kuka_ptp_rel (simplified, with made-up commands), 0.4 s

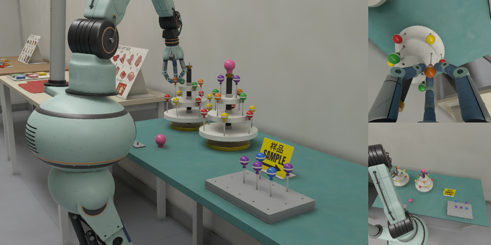R joints -33 33 100 -7 35 -78, 460 296 221, 13 6 -99, -45 90 -1, 21, tips 0 -17 146, 16 9 146, -17 10 146. Torso joints 313. Base. Camera -503 -1315 499, 51 82 -24, 85 -53 0

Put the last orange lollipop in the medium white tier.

PTP_REL {A1 -0.03, A2 0.79, A3 -0.31, A4 -0.10, A5 -0.47, A6 0.15}
GRIP(6.3)
